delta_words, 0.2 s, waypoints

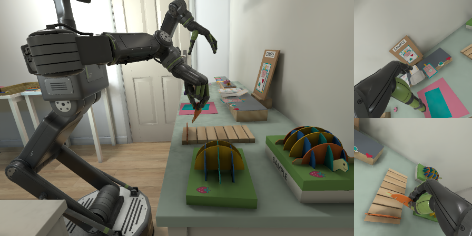R 54 182 643, 1 100 0, 94 -1 -33, 0, tips 15 41 124, 23 53 125, 6 53 125, -9 40 59, -21 40 54. L 117 26 1013, 0 100 0, -100 0 7, 96, tips 15 12 123, 21 -106 124, 4 -106 125, -13 -107 122, -28 -104 102. Camera 312, -2 33 95, 100 7 0

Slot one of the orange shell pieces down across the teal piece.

R right 1 up 18 near 44 tipnear 1 cw 16t502515495i498492497m499493497r500501497l500502497 L right 0
